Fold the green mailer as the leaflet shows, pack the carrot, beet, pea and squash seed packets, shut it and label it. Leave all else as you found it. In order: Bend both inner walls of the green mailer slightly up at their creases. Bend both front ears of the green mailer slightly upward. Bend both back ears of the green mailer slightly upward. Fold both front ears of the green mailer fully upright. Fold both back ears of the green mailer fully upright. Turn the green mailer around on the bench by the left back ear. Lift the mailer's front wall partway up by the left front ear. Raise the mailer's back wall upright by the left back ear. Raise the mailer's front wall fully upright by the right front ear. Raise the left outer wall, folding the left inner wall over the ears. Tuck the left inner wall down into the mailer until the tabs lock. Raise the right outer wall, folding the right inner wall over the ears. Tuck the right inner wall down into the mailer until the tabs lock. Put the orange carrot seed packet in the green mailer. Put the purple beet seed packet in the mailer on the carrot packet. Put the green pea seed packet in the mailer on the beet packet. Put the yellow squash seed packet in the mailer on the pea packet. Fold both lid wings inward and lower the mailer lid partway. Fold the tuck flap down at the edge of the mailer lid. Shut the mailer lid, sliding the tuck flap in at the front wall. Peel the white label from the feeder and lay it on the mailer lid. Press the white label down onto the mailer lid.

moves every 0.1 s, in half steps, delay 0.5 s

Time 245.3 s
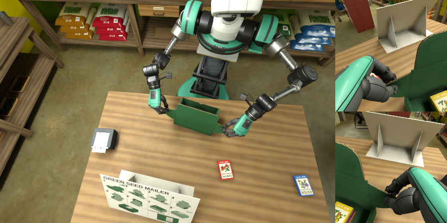C566 R493704346547587483466500406000t515539624i525551626m506551624r490540560l479540554e483718441 L566703319453587517534500594000t515460624i524448625m505448625r491460559l479460553e665684380

Rr499501499l500501498 L502498501
Lr500499499l500499499
hold
Rr500501499
R499498502500506500500 L502498501502494501500
R499498504500516500500 L502498504502482501500
R504498508500532500500 L504498508500468500500
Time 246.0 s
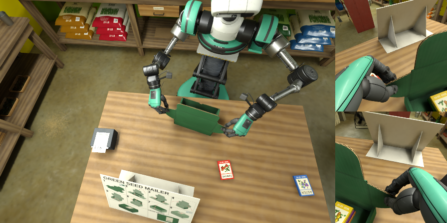C566 R493703346547587483466500406000t516539624i525551626m508551625r490541557l478541551e483718442 L566703319453587517534500594000t515460624i524448625m505447625r490458557l478459551e666684380

R506500512500546500500 L505498514500456500500
R508500516500554500500 L504498518500446500500
R511498518500556500500 L502498521501444498500
R514498518500552500500t504525489i495489495m497488493r500501500 L499498524500448500500
R519500519500544500500 L498498526500454500500
R521500518500538500500t506524489m498485492 L495500526500462500500i497511495m500515492r500499500e471494486
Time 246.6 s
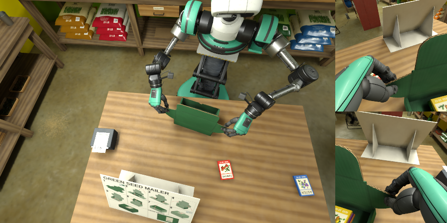C566 R493703346544587477455500411000t516539624i525550626m508552625r490542556l478542551e483719443 L566703320451586511522500598000t515460624i524449625m505447625r490458556l478458551e667684381

R522500517500534500500 L491500528500466500500e469492485
R526500512502532497500 L487500528503466502500
R526502509506534492500 L484500528509466504500
R524504505506532489500t508524490i499486494m504488493 L483502522511468506500
R526498499502526487500e502480477 L485502516512472507500t508477490m498517491
